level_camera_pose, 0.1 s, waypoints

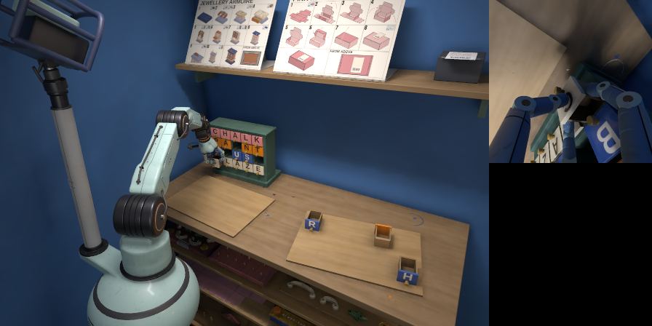R -205 767 1496, 18 95 27, 53 -32 78, 37, tips 0 -11 143, 31 13 146, -31 15 146. Base. Camera 871, -3 47 88, 100 6 0
R449692624518595527553468578037t500500500i500500500m500500500 B500500500

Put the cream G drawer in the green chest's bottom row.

R449692625518594527553467578022t500505497i476495492m523494492
